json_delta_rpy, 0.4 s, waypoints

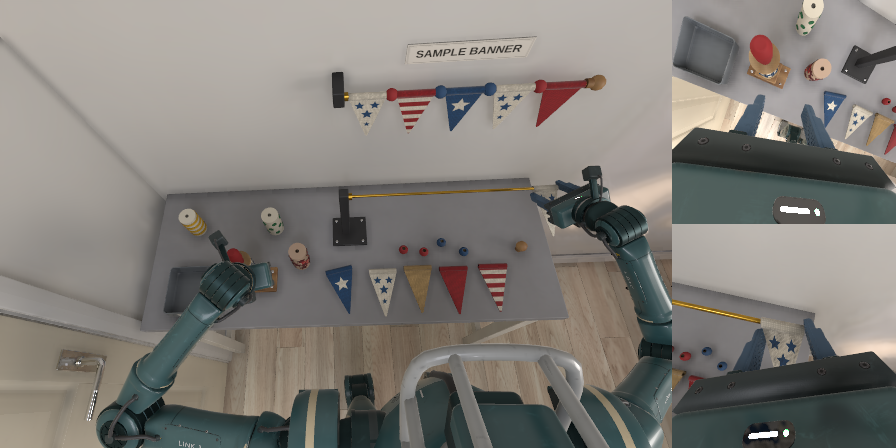R 558 -326 216, 74 13 -66, 35 -91 22, 54. L 364 363 243, 35 7 -94, 19 -98 0, 52. Base. Camera 136 146 990, 42 4 -91, -2 -100 -5

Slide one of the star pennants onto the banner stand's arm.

{"right": {"position": {"x": 0.4, "y": 3.9, "z": 0.5}, "grip": 0.46}, "left": {"position": {"x": 0.0, "y": -0.2, "z": 0.0}}, "base": {"forward": -0.1, "left": -0.1, "turn_left": 0.0}}
